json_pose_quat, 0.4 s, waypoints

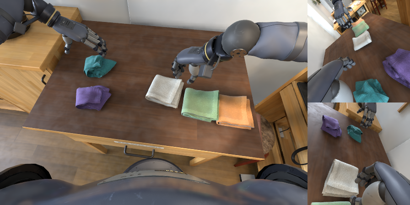R 437 -105 927, -3 -4 -100, 63 78 -5, 30, tips 15 24 125, 21 69 125, 4 69 125, -12 70 122, -27 72 109. L 560 267 917, 0 -2 -100, 12 99 -2, 96, tips 15 28 114, 21 -121 114, 4 -121 116, -12 -122 112, -28 -117 92. Base. Head 0 62. Camera 115 0 1350, 47 0 -88, 0 -100 0
{"right": {"position": [0.437, -0.105, 0.927], "rotation": [0.006, -0.334, -0.942, 0.025], "gripper": 0.030, "thumb": [0.015, 0.024, 0.125], "index": [0.021, 0.069, 0.125], "middle": [0.004, 0.069, 0.125], "ring": [-0.012, 0.070, 0.122], "little": [-0.027, 0.072, 0.109]}, "left": {"position": [0.560, 0.267, 0.917], "rotation": [0.000, -0.059, -0.998, 0.012], "gripper": 0.096, "thumb": [0.015, 0.028, 0.114], "index": [0.021, -0.121, 0.114], "middle": [0.004, -0.121, 0.116], "ring": [-0.012, -0.122, 0.112], "little": [-0.028, -0.117, 0.092]}, "base": [0.000, 0.000, 0.000], "head": [0.000, 1.082]}

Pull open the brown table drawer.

{"right": {"position": [0.433, -0.129, 0.937], "rotation": [-0.020, -0.422, -0.905, -0.040], "thumb": [0.015, 0.025, 0.125], "ring": [-0.012, 0.070, 0.121]}, "left": {"position": [0.574, 0.258, 0.883], "rotation": [0.001, -0.126, -0.992, 0.002], "thumb": [0.016, 0.028, 0.114], "middle": [0.004, -0.122, 0.115], "ring": [-0.012, -0.123, 0.112], "little": [-0.029, -0.118, 0.091]}}
